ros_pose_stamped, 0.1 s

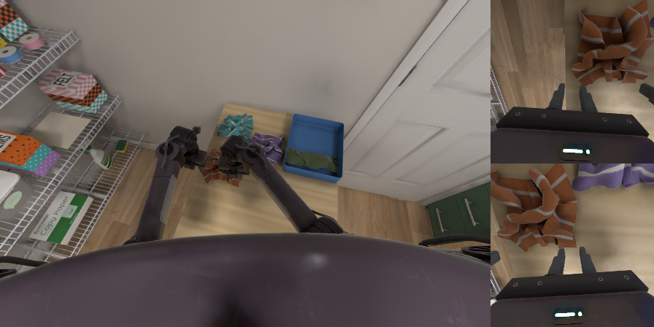R 465 21 831, 1 0 -100, -17 -99 0, 28. L 507 180 838, 1 0 -100, -33 -94 -1, 29. Base. Camera 121 -1 1554, 49 -2 -87, -4 -100 0
right_pose: {position: {x: 0.4655, y: 0.0208, z: 0.8310}, orientation: {x: -0.996, y: 0.086, z: -0.007, w: 0.001}}
right_gripper: {position: 0.0282}
left_pose: {position: {x: 0.5065, y: 0.1799, z: 0.8384}, orientation: {x: -0.985, y: 0.170, z: -0.006, w: 0.002}}
left_gripper: {position: 0.0285}
base: {forward: 0.0000, left: 0.0000, turn_left: 0.000}

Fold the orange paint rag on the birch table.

right_pose: {position: {x: 0.4618, y: 0.0263, z: 0.8257}, orientation: {x: -0.993, y: 0.122, z: -0.003, w: 0.000}}
right_gripper: {position: 0.0276}
left_pose: {position: {x: 0.5042, y: 0.1804, z: 0.8339}, orientation: {x: -0.989, y: 0.151, z: -0.001, w: 0.001}}
